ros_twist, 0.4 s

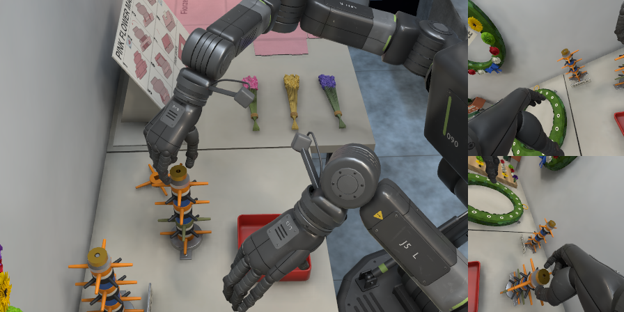R 650 -135 209, 0 0 -100, 91 42 0, 25, tips 15 19 125, 15 73 126, 6 43 74, -9 40 66, -21 39 60. L 600 146 239, 0 0 -100, -100 0 0, 96, tips 15 12 123, 21 -106 124, 4 -106 125, -13 -107 122, -28 -104 102. Camera 811 560 973, -25 -65 -72, -93 37 -1

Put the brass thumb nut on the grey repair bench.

right_twist: {linear: {x: 0.000, y: 0.001, z: -0.001}, angular: {x: 0.00, y: 0.00, z: 0.02}}
right_gripper: {position: 0.000}
right_thumb: {thumb_x: 0.003, thumb_y: 0.025, thumb_z: -0.007}
right_index: {index_x: 0.005, index_y: -0.025, index_z: -0.007}
right_middle: {middle_x: 0.000, middle_y: 0.000, middle_z: -0.008}
right_ring: {ring_x: 0.000, ring_y: -0.001, ring_z: -0.005}
right_little: {little_x: 0.000, little_y: 0.000, little_z: -0.005}
left_twist: {linear: {x: 0.000, y: 0.000, z: 0.000}, angular: {x: 0.00, y: 0.00, z: 0.00}}
left_gripper: {position: 0.096}
left_thumb: {thumb_x: 0.000, thumb_y: 0.000, thumb_z: 0.000}
left_index: {index_x: 0.000, index_y: 0.000, index_z: 0.000}
left_middle: {middle_x: 0.000, middle_y: 0.000, middle_z: 0.000}
left_ring: {ring_x: 0.000, ring_y: 0.000, ring_z: 0.000}
left_little: {little_x: 0.000, little_y: 0.000, little_z: 0.000}
